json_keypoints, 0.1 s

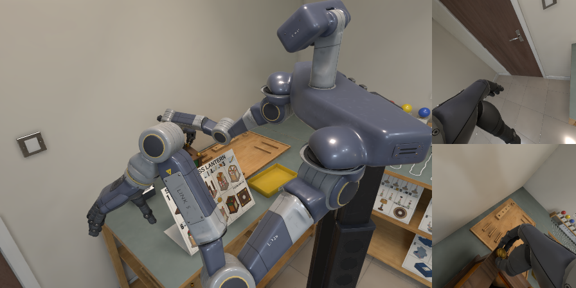R 452 -652 212, 0 0 -100, -61 -79 0, 18, tips 15 29 124, 24 61 125, 6 62 125, -10 43 56, -22 42 51. L 535 210 504, 0 0 -100, -100 0 0, 96, tips 15 12 123, 21 -106 124, 4 -106 125, -13 -107 122, -28 -104 102. Base. Camera 338 689 963, -3 -87 -49, -100 6 -4
{"right": {"points": [451.8, -651.4, 331.7, 463.3, -636.7, 211.6, 440.0, -666.7, 211.7], "thumb": [15.5, 28.6, 124.4], "index": [23.9, 61.1, 125.2], "middle": [6.3, 62.1, 125.2], "ring": [-10.0, 43.3, 55.8], "little": [-22.3, 41.9, 51.2]}, "left": {"points": [535.3, 209.8, 624.4, 477.1, 209.8, 504.5, 593.1, 209.8, 504.3], "thumb": [15.0, 12.0, 123.1], "index": [21.1, -105.7, 124.2], "middle": [4.0, -106.2, 125.3], "ring": [-12.5, -106.9, 121.6], "little": [-28.1, -104.4, 102.2]}, "base": [0.0, 0.0, 0.000]}

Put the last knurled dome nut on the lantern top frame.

{"right": {"points": [451.6, -652.1, 330.7, 458.6, -643.3, 210.7, 444.4, -661.4, 210.8], "thumb": [16.5, 36.6, 122.4], "index": [23.0, 56.9, 124.1], "middle": [6.3, 58.2, 123.3], "ring": [-10.3, 42.6, 55.8], "little": [-21.4, 41.5, 50.6]}, "left": {"points": [535.5, 209.7, 624.3, 477.3, 209.8, 504.4, 593.3, 209.8, 504.1]}, "base": [0.0, -0.1, 0.000]}
